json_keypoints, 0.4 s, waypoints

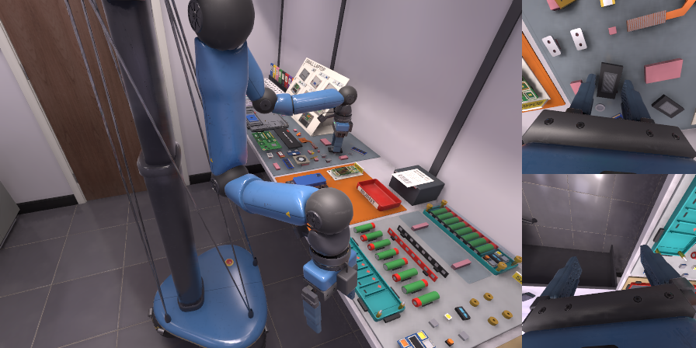R 240 -532 88, 12 -23 -97, 89 46 0, 94. L 577 150 32, 1 0 -100, 28 96 0, 42. Base. Camera 33 -763 602, 18 79 -59, 98 -21 3
{"right": {"points": [226.5, -504.5, 204.5, 189.7, -557.5, 88.4, 291.2, -505.6, 88.4]}, "left": {"points": [576.6, 149.7, 152.3, 586.3, 179.5, 32.4, 568.7, 120.1, 32.2]}, "base": [0.0, 0.0, 0.000]}

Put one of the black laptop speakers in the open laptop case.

{"right": {"points": [226.6, -504.6, 204.4, 189.7, -557.6, 88.3, 291.2, -505.7, 88.4]}, "left": {"points": [577.1, 149.4, 147.2, 586.8, 179.2, 27.3, 569.3, 119.8, 27.1]}, "base": [0.1, 0.0, 0.000]}
